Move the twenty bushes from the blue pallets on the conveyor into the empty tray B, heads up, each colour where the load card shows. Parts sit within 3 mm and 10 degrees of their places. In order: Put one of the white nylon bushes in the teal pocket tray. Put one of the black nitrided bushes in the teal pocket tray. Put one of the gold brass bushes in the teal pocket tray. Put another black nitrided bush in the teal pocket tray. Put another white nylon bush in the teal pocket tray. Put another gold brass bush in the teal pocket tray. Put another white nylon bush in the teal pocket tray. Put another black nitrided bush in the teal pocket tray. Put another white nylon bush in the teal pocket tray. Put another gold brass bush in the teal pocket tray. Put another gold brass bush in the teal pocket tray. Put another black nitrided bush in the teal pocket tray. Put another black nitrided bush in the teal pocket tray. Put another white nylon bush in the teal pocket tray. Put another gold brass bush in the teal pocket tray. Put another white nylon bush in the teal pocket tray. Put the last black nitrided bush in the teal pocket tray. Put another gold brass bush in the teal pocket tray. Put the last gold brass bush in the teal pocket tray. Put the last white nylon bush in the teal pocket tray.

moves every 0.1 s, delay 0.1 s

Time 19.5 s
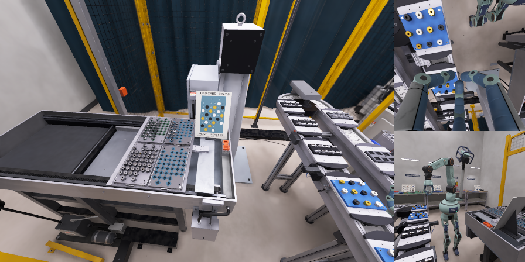C542 R642610289500600500432500573012t500482644i510506643m490506643e571513253

R505513492500511500500
R506513492500511500500
R506512492500512500500
R505512492500511500500
R505512492500511500500
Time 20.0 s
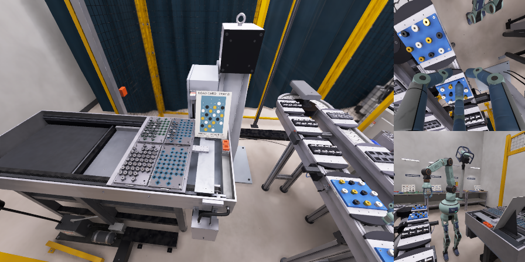C541 R645617284500600500449500586029t500477647i519511646m481511646e575514253

R506512492500511500500
R506512492500511499500
R506512491500511500500
R506511491500511500500
R507510491500511500500
